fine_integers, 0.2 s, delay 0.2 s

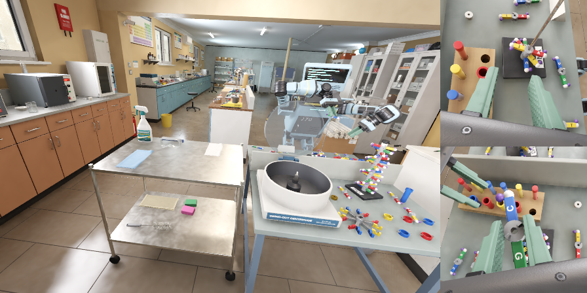R 491 -21 358, 63 24 -74, 35 -94 -1, 23. L 572 91 251, -13 -66 -74, -98 18 1, 36. Base. Camera 1831 -689 618, -91 -7 -40, -11 99 6
49133,-2067,35752,-27665,-4907,-10640,2291,57194,9076,25135,16080,-19194,6043,3589,0,0,0

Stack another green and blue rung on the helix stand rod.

49917,-3419,34764,-27624,-4781,-10772,0,57168,9075,25148,16079,-19194,6041,3589,4,1,0
